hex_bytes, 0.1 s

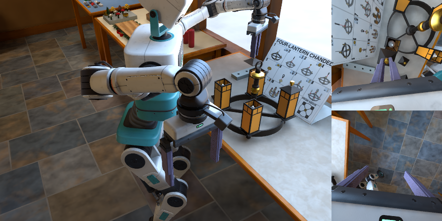R 40 557 519, 0 100 0, -85 0 -53, 128. L 408 666 1367, 0 100 0, -64 0 -76, 16. Base. Camera 1701, -3 59 81, 100 5 0

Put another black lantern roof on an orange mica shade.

80080080080080080000089986380D800800800FF6800800800
